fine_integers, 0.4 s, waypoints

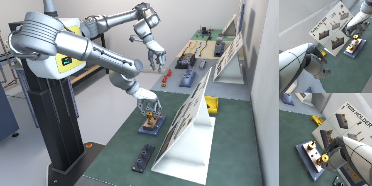R 616 -106 87, 0 0 -100, 88 47 0, 21, tips 16 32 133, 26 68 135, 7 69 135, -11 47 60. L 565 154 212, 0 0 -100, -94 34 0, 11, tips 15 -32 134, 16 -70 136, 7 -47 80, -11 -43 71. Base. Camera 926 -837 589, -39 81 -44, 91 40 -7
61592,-10594,8715,-16128,-26937,-10,2065,1554,3170,13320,2610,6850,13522,700,6861,13482,-1072,4692,6021,56515,15370,21211,-18052,25708,10,1070,1543,-3153,13407,1619,-7019,13554,710,-4667,8024,-1108,-4322,7119,0,0,0

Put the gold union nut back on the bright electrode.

61647,-10646,7158,-16146,-26946,-18,546,655,5773,12321,2379,5500,13111,667,5585,12916,-1071,4699,6023,56505,15377,21212,-18052,25710,10,1051,1519,-3108,13411,1636,-7032,13597,705,-4661,8026,-1110,-4320,7128,0,-1,0
